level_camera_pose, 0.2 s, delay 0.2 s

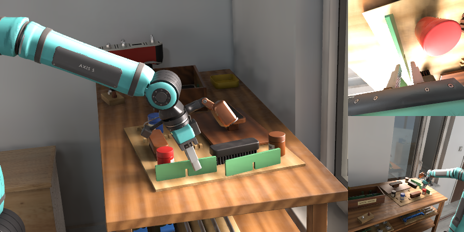R 13 629 1416, 30 95 7, -23 0 97, 26. Base. Camera 1472, -2 33 94, 100 7 0
R503657604530595507477500597026 B500500500

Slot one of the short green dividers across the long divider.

R503657604530595507477500597000
